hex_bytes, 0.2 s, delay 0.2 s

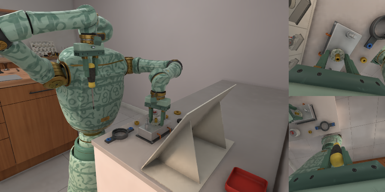R -216 151 717, -1 100 1, -64 0 -77, 29. L 67 384 755, -1 100 0, -87 0 50, 47. Base. Camera 447, 1 32 95, 100 -2 0

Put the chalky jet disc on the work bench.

800800800800800800D378057FF7FE7F9801802AC5800800800
